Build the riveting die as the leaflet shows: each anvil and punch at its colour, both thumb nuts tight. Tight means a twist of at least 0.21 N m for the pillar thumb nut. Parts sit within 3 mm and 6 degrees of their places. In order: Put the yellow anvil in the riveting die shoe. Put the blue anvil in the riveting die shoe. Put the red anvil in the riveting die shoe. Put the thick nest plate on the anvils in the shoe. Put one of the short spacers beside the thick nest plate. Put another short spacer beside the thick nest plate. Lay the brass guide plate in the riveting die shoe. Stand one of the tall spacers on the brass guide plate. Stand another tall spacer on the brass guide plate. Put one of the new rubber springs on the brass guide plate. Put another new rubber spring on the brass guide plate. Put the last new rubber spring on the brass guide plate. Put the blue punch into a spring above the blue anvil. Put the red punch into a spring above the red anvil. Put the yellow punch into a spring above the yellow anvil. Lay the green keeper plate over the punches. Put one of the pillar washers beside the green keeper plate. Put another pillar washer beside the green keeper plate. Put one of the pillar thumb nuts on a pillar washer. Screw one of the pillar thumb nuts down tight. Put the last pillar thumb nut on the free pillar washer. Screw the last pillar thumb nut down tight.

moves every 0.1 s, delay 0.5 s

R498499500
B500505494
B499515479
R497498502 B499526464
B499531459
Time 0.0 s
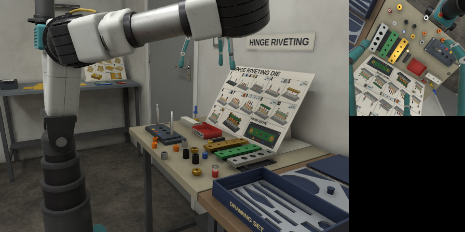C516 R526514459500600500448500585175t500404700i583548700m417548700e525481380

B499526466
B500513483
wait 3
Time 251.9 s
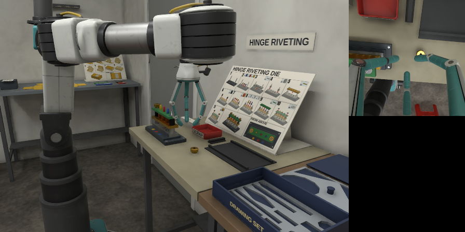C516 R508565461500600501506501400039t500473699i523513699m478513700e509495372

hold
hold
hold
R499503501
R499508501
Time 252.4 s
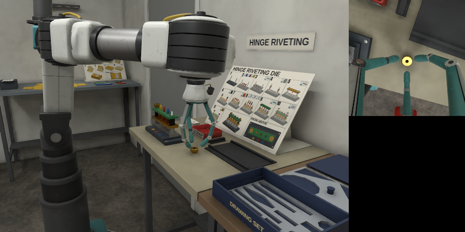C516 R513580453500600500528500404039t500473699i523513699m478513700e505500365

R499512501
R499513501
R499509501
hold
hold
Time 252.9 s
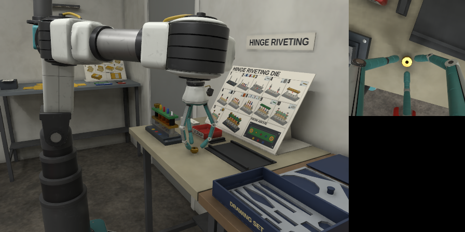C516 R513582453500600500529500404039t500473699i523513699m478513700e505501366

Rt500502500i498499500m502498500
Rt500508500i493496500m507496500
Rt500503500i499499500m501499500
Rt500505499i494497498m507496498
Rt500502500i498499500m502499500
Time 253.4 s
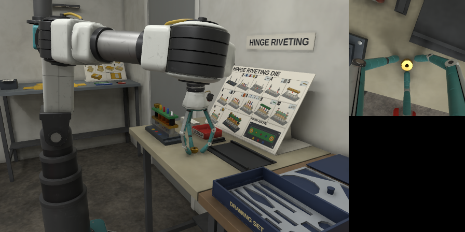C516 R513586453500600500529500404039t500473699i523513699m478513700e505502366

Rt500504501i497499501m503498501
Rt500503501i502502501m498501501
Rt500501500i499500500m501499500
Rt500504498i494496498m507496498
Rt500508497i488493496m512493496
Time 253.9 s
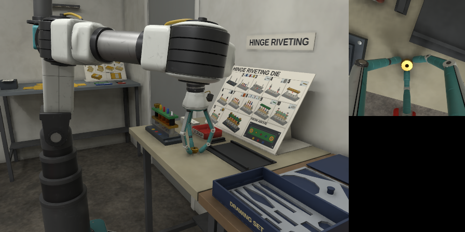C516 R513586453500600500529500404026t500480699i517510698m483510699e505502366

Rt500509497i488493496m512493495
hold
hold
R498491501500497500500
R497481503500493500500m510495497
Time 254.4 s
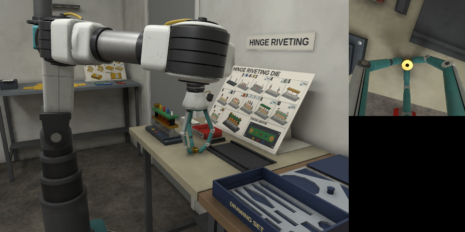C516 R513586453500600500529500404023t500483699i517510699m485509700e505502366

R494467508500488500500
R489457514500484500500
R483452522500481500500
R477453529500479500500e514481525
R473455535499478500500
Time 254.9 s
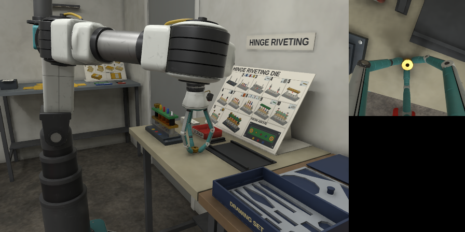C516 R513585453500600500530500405022t500483699i516509699m486508699e505502366

R471456537499478500500
R471457538500479500500
R471458537500479500500
R473467534500479500500
R476478530500479500500
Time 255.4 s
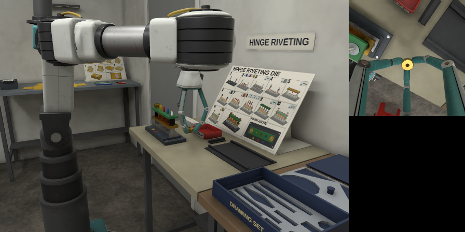C516 R506566463500600500555500417022t500483699i516509699m485508699e510495374

R483495521500482500500
R490507512500486500500
R495510505
hold
hold
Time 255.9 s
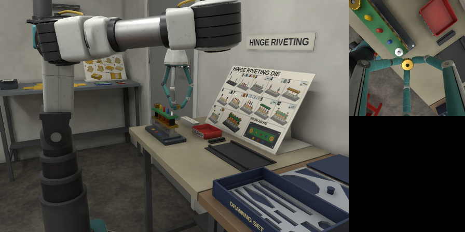C516 R495551477500600500578500438022t500483699i516509699m485508699e517488393

R498500500500499500500
hold
hold
hold
Rt500507498i488493495m510494496
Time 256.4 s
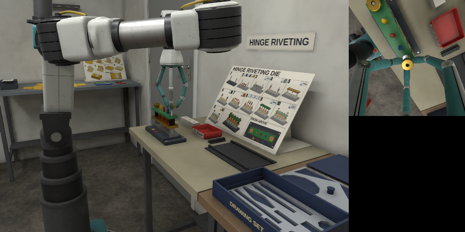C516 R493553480500600500585500448022t500483699i516509699m485508699e518489396

R499500501
R499501501
R498502501
R498502501e499498497
R498503500e499499496
R499503500
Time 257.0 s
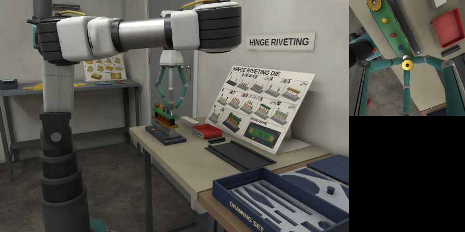C516 R493554480500600500586500448022t500483699i516509699m485508699e518489396

R499505500
R499505501
R498506501
R498506501
R498505500
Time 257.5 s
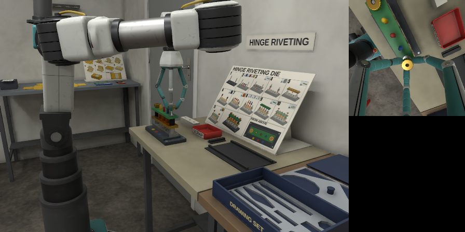C516 R493555480500600500586500448022t500483699i516509699m485508699e518489396

R499503500
hold
hold
hold
R498499501500523500500t500509497i486490495m514493495
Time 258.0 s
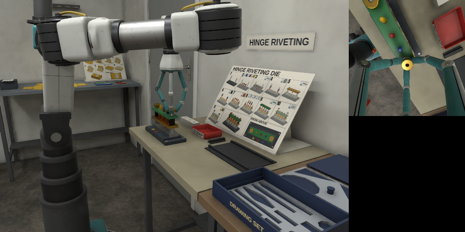C516 R493558480500600500586500448022t500483699i516509699m485508699e518490396

R498499501500546500500t500517494i477485490m523488491
R499499501500563500500t500520492i472484487m526485488
R499499501500569500500t500520492i470484487m525484488e499496496
R499499500500571500500i470485487
R499498500500572500500
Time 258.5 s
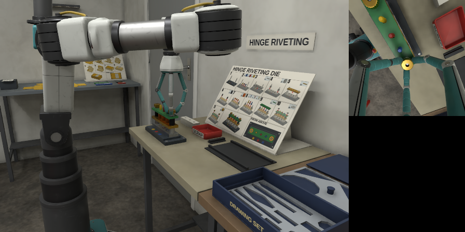C516 R493559480500600500582500443021t500483699i516509699m486508699e518491396

R499498500500572500500
R499498500500572500500e499496495
R499498499500572500500
R499498499500572500500
R499498499500572500500i472485487m526487488e498494497
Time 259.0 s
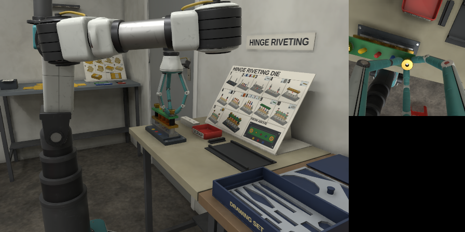C516 R493559481500600500512500401020t500483698i516508698m487507699e518490396

R499498499499572500500
R498498499499572500500
R498498499500573500500
R498498498500572500500e498494496
R498498498500572500500
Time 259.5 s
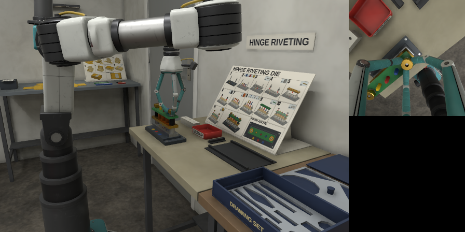C516 R493559481500600500421500439020t500483698i515508698m486506699e518488395

R497498498500572500500
R497498499500569500500t500515495i480487491m522491491
R497498499500549500500t500505499i493495498m508497498
R497497499500527500500t500499500i501500500m499500500
R497494499t500498500m499500500
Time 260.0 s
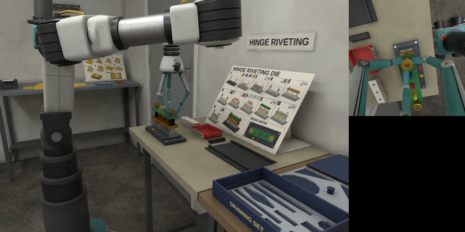C516 R493559481500600500407500537020t500484698i515509698m485506699e517486395

R497492499t500498500i501501500m499500500
R498493500t500498500i502501500m500500499
hold
hold
hold
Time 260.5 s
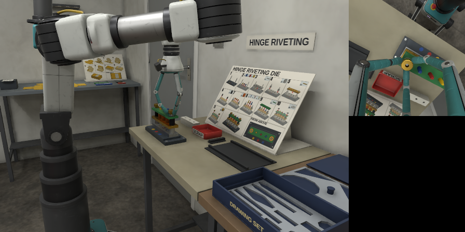C516 R493559481501600500456500590024t500482698i516509699m483508699e517485395

R499498502499500501500t500501500
R499498503499496501500
R499498502499477501500e500499499
R499499501500455500500
R499499501500438500500
R499499501500431500500
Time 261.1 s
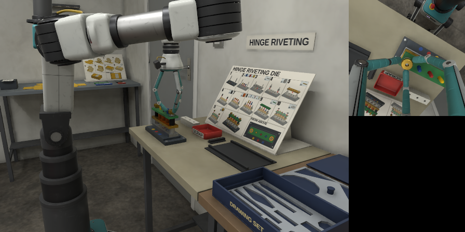C516 R493557480500600500457500590028t500480698i518511699m481508699e517484395

R499499501500429500500
R498499501501428500500e500507495
R498499500501428500500
R498499500500428500500
R498499500500428500500e500506497
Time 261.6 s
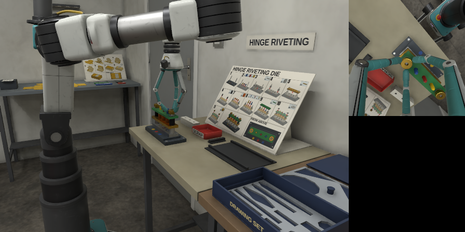C516 R493557481499600500425500566027t500480698i518511699m482508699e517484396

R498499501500427500500
R499499501500427500500
R499499501501428500500e499505498
R499499501500428500500
R499499500500428500500t500499500m499501500
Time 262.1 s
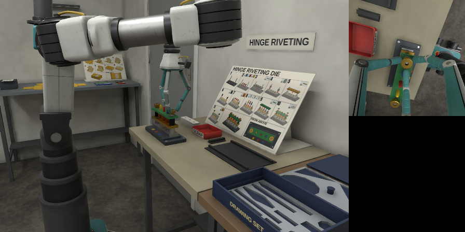C516 R493557481499600500405499470027t500480698i518511699m482508699e518487396

R499499500500428500500t500498500i501501500m498502500
R499499500501428500500e499505496
R499499501501427500500t500498501m499502501
R498499500501427500500i501500501
R498499501500427500500t500499501
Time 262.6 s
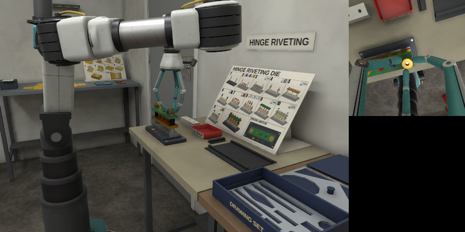C516 R493557481499600500478499403027t500481698i518511699m482508699e518489397

R498499500500428500500t500499500m500501500e500505496
R498499501500428500500
R499499500500432500500
R499501500500451500500
R499502501500473500500t500502500i497498500m502498500
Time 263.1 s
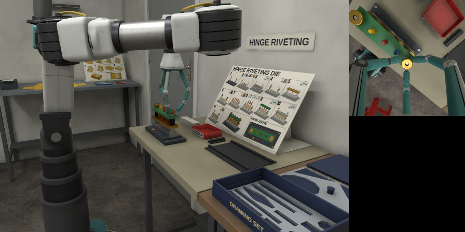C516 R493557481500600500573500432032t500478699i519511699m480511699e518491396

R499503501t500508500i495497500m504497500
R498502501500500500500t500504500
R498501501500522500500t500504500i495497500m504498500e499498496
R499500500500545500500t500501500i498499500m501500500
R499500500500562500500t500510497i488494496m512493496
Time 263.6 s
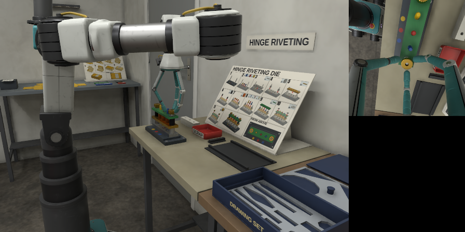C516 R493557481500600500597501525033t500477699i520511700m480512699e518493397

R499500500499569500500t500517494i478490491m522486491
R499499500499571500500m520486491e499496497
R499499500499572499500i476491490m520485490
R498498500500573499500t500517494i473491489m523483489
R498499500500573499500t500520492i470490487m525482487
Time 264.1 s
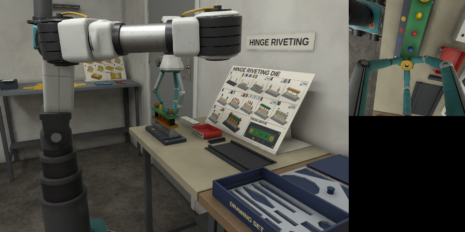C516 R493558481499600500600501500024t500482700i516507700m483510700e518493396

R498498500500573500500t500521492i469489487m527481487e499496495
R498498500500572500500m527480487
R497498500500572500500i468490487
R497498500500572500500e499496496
R497498500500572500500
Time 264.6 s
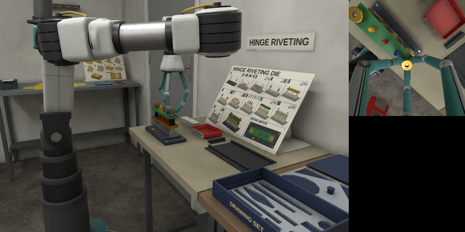C516 R493558481500600500561500420020t500484698i515506699m485510699e518492397

R497498500500572500500
R497498501500572500500e499496496
R497498501500573500500i468491487m526480487
R497498502500573500500
R497498502500573500500e499495497
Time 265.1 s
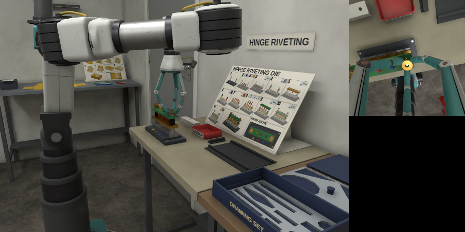C516 R494558481500600500462500407020t500485698i515506699m485510699e518490396

R497498502500572500500
R497498502500572500500
R498498503500572500500e499495496
R498498503500569500500t500515495i477492491m522486491
R499497503500549500500t500505499i492497498m508495498
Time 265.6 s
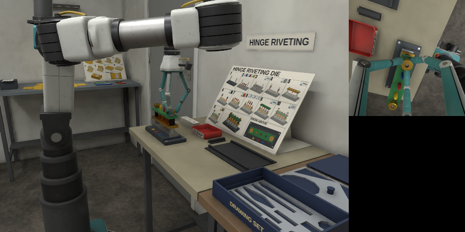C516 R494558480500600500401500486020t500485698i514507699m484509699e518488396

R499496503500527500500t500499500i501500500m500501500
R500495503t500499500i501501500m499501500
R499494502t500499499i501502499m498501499
R499494501t500499499i500502499m498501499
Rt500498499i501502499m497501500
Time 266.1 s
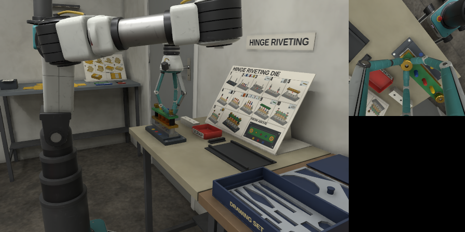C516 R493558480500600499437500578020t500485698i513508699m483508699e517486396

hold
Rt500499500
Rt500499501i503501500m500501500
Rt500498501
R498499501500488500500t500498501i502501501
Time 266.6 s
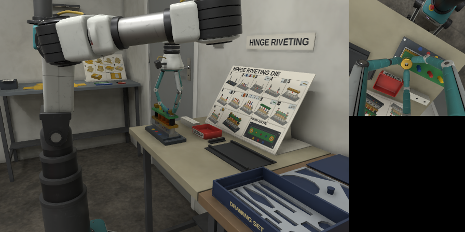C516 R493557481499600500457500590027t500481698i517509699m481510699e517485396

R498499501500466500500
R499499501500445500500e500504497
R499499500500434500500
R499499500500430500500
R498499500500428500500
R499499501501428500500e499504497
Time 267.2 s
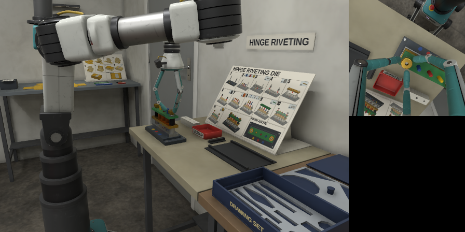C516 R493557481499600500454500589033t500478699i520511699m480511699e517485396

R498499501501428500500
R498499501501428500500
R498499500500428499500
R499499500500427499500
R499499501500427500500
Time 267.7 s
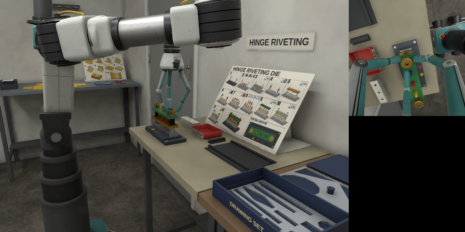C516 R493557481499600499402499521033t500477699i520512700m480511699e518487396

R499499500500428500500e500506496
R499499501500428500500
R499499500500428500500
R498499501500428500500e500503497
R498499501500428500500
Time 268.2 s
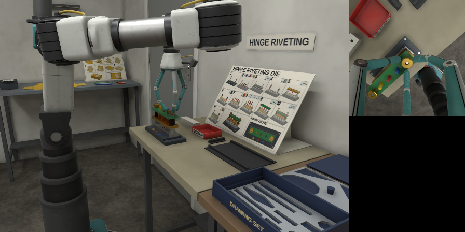C516 R493557481500600500440500420033t500477699i520512700m480511699e518490396

R498499501500428500500
R499499500500427500500
R499499500500427500500e499504497
R499499500500428500500
R499499501500428500500
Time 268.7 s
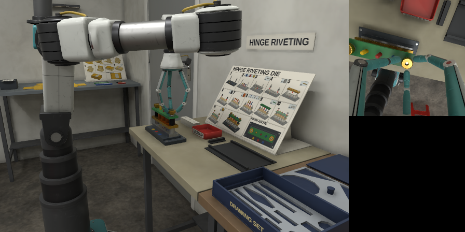C516 R493557481500600499529500404033t500477699i520512700m480511699e518491397

R499501501500440500500
R499503500500462500500
R498504500t500504501i495497500m504498501
R498503500m508496501
R498502501500511500500t500505500i495497500m504498500
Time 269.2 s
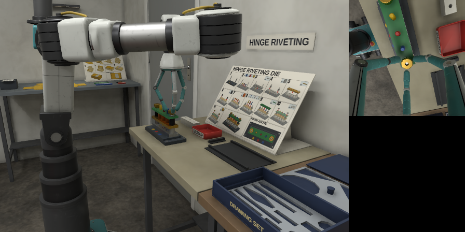C516 R493557481500600500599500487033t500477699i520512700m480511699e518493397

R499501501500534500500t500502499i499499499e499498496
R499500501500555500500t500508497i491495496m509494496
R499499501500566500500t500516494i480489492m521487491
R498499500500570500500t500524491i471485487m530481486
R498498501500572499500e500496495
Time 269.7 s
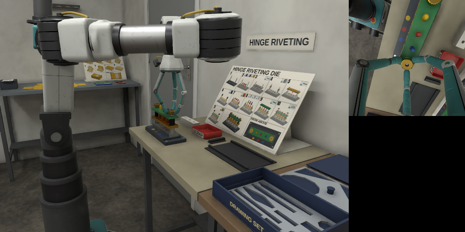C516 R493558481500600500596500529025t500481700i517509700m484509700e518494397

R498498501500572499500t500519494i476487490m525483489
R499498501500573499500t500520493i473486489m527483488
R499498501500573500500t500518494i475487490m524485489
R499498500501573500500t500516495i478489492m521486491e498496495
R499498500501572500500t500514495i479490492m520487491
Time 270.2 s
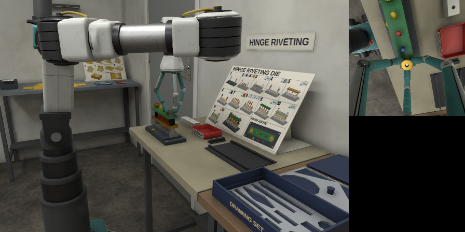C516 R493559481500600500592500461021t500484698i515508699m485510699e518494397

R499498500500572500500t500516495i478489491m522486491
R499498500500572500500t500515495i479490492m520487491
R499498501500572500500m520487492e499496496
R498498500500573500500
R498498500500573500500t500517494i476488490m523486490
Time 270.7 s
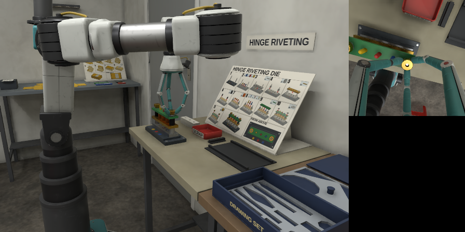C516 R493559481500600500513500401021t500484698i515508699m485509699e518492397

R498498500500573500500t500515495i479490492m520487491
R498498500500572500500e499496496
R498498501500572500500t500517494i476489490m523486490
R498498501500572500500t500515495i479490492m521488491
R498498501500572500500t500516495i478489491m522487491e499494497
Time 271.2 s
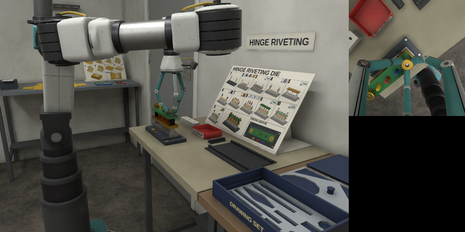C516 R493559481500600500415500447021t500484698i515508699m485509699e518490396

R498498501500572500500
R498498501500560500500t500508497i488495496m511493496
R498497501500538500500t500500499i500501500m500499500
R498495501500518500500t500499500i501501500m499500500
R498493500t500499500i501501500m499501500
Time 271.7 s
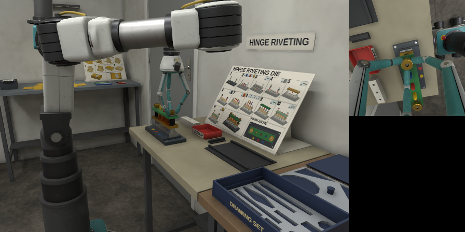C516 R494559481500600500407500537021t500484698i515508699m485509699e518489396

R498493500t500499500i502501500m499501500
Rt500498500i502501500m498502500
Ri502501500
hold
Rt500499500i501501500m499501500
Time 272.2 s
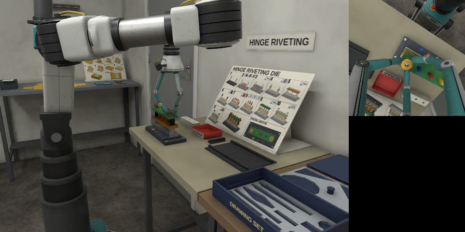C516 R493558481500600500456500590024t500481699i516509699m484509700e518487396

R499499501t500498500i501501500
R499499501500496500500m499500500
R499499501500477500500t500499501
R499499500500455500500
R499499500500439500500i501501500e499503497
R499499500500431500500
R498499501500429500500
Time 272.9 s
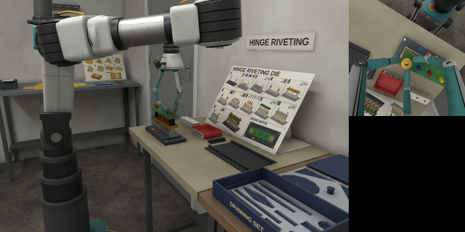C516 R493557481500600500457500590032t500477699i519511699m481512700e518486396

R498499501500428499500
R499499501500428499500
R499499500500428499500e499504499
R499499500500428500500
R498499500500427500500
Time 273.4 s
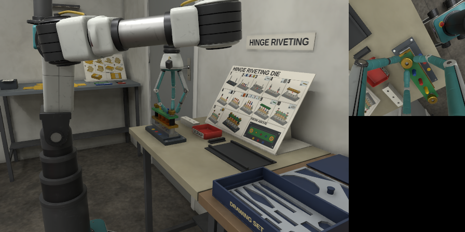C516 R493557481500600500413500550033t500477700i520512699m480511700e518487396

R498499501500427500500
R499499501500428499500e500505497
R499499501500428499500
R499499500500428500500
R498499500500427500500e499502497
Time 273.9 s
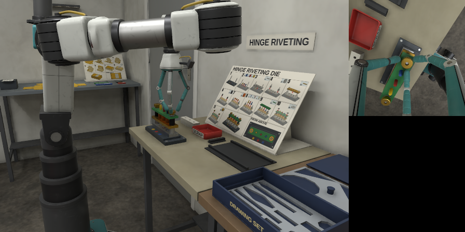C516 R493557481500600500413500451034t500477700i520512699m480511700e518489396

R498499500500428500500
R498499501500428500500
R499499501500428500500
R499499501500427499500
R499499500500427499500
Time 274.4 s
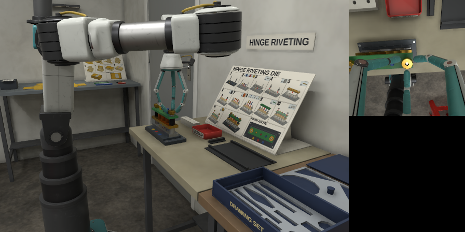C516 R493557481500600500498500400034t500477700i520512699m480511700e518492396

R498499500500428499500e499503498
R499499500499432500500
R499501501499451500500
R499504501500473500500t500504500i498499501m503498500
R499504501t500506500i493496501m505497500
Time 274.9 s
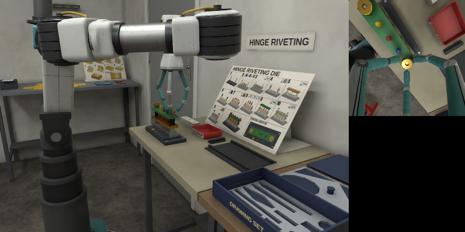C516 R493557481500600500590500457034t500477700i520512699m480511700e518494397

R499503500500501500500t500506500i496497500m505497500
R499501500500522500500t500501500i494497500m505497500
R499501501500545500500t500506498i493496497m507496497
R499500501500562500500t500515495i482490493m517490493e499496497
R498500500500569500500t500522492i474488489m524485489
